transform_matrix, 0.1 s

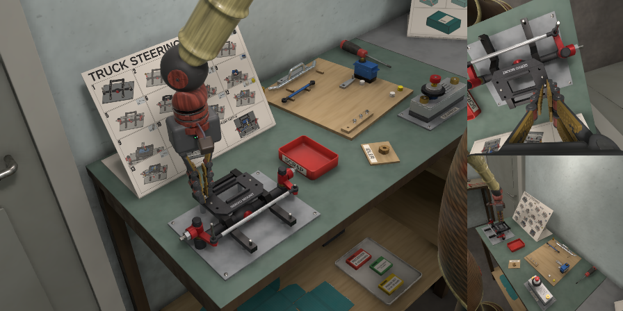R 490 446 958, 0 -1 -100, 18 98 -1, 8. Base. Camera -200 773 1621, 68 -40 -61, -55 -83 -7
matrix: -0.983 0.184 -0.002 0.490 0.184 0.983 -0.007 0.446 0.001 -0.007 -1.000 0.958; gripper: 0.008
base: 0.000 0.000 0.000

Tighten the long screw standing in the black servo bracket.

matrix: -0.999 0.046 -0.008 0.490 0.046 0.999 -0.002 0.449 0.008 -0.002 -1.000 0.958; gripper: 0.013
